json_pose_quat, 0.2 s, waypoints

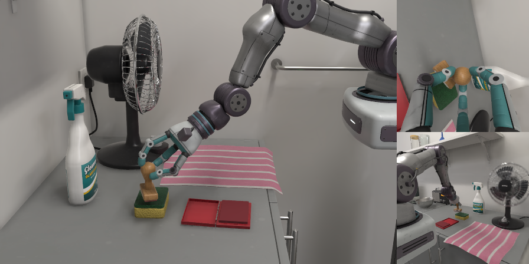R 598 238 113, 75 33 -57, 61 -68 41, 25, tips 0 -21 123, 16 9 122, -16 9 123. Camera 438 1183 504, 6 -95 -31, -100 -6 0
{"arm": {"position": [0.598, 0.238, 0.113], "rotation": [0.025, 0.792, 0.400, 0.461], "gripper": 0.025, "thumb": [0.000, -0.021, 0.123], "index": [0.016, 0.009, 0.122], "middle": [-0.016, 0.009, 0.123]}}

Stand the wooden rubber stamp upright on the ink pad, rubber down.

{"arm": {"position": [0.543, 0.235, 0.113], "rotation": [0.018, 0.786, 0.416, 0.457], "gripper": 0.010, "thumb": [0.000, -0.004, 0.115], "index": [-0.005, -0.002, 0.110], "middle": [0.005, -0.003, 0.110]}}
